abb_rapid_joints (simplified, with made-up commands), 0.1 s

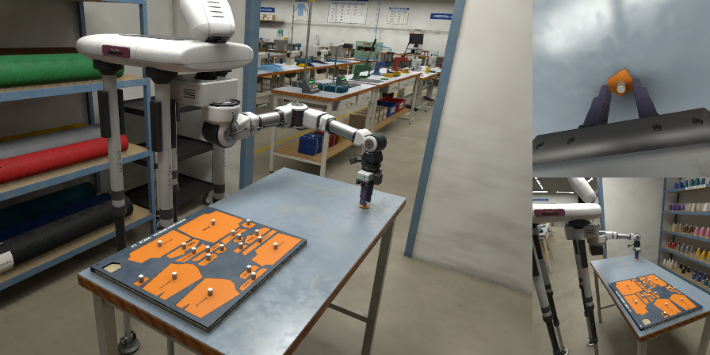R joints -75 95 96 92 85 84 -8, 717 269 27, -1 -1 -100, 15 99 -1, 34. Torso joints 599. Base. Camera 1100 -1130 622, -47 81 -35, 85 52 6
MoveAbsJ [-75.3,94.7,95.8,92.3,85.1,84.3,-8.1], v10, fine, tool0;
g_MoveTo 33.6;
Set_torso [598.8];
Set_base [0.0,0.0,0.0];

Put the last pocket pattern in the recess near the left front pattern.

MoveAbsJ [-75.4,94.1,96.4,92.4,85.8,83.6,-8.2], v80, fine, tool0;
Set_base [-0.2,-0.2,0.0];
